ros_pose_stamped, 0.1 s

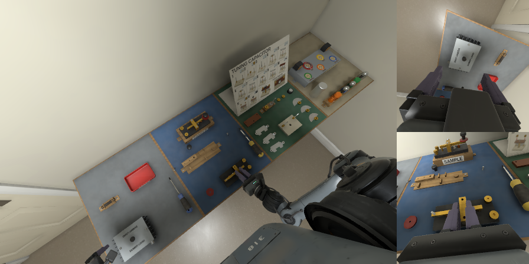R 191 -280 58, 83 0 -56, 0 -100 0, 18. L 221 325 219, 11 -9 -99, 99 14 10, 94. Base. Head -36 69. Camera 205 -33 956, 29 -22 -93, -59 -81 0
right_pose: {position: {x: 0.1908, y: -0.2796, z: 0.0584}, orientation: {x: -0.883, y: 0.000, z: -0.470, w: 0.000}}
right_gripper: {position: 0.0178}
left_pose: {position: {x: 0.2209, y: 0.3249, z: 0.2191}, orientation: {x: 0.657, y: 0.750, z: 0.004, w: 0.072}}
left_gripper: {position: 0.0940}
base: {forward: 0.0000, left: 0.0000, turn_left: 0.000}
head: {pan: -0.635, tilt: 1.198}

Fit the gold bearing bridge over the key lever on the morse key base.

right_pose: {position: {x: 0.1907, y: -0.2795, z: 0.0582}, orientation: {x: -0.883, y: 0.000, z: -0.469, w: 0.000}}
right_gripper: {position: 0.0277}
left_pose: {position: {x: 0.2211, y: 0.3247, z: 0.2190}, orientation: {x: 0.657, y: 0.750, z: 0.004, w: 0.072}}
base: {forward: 0.0001, left: 0.0001, turn_left: 0.000}
head: {pan: -0.633, tilt: 1.198}
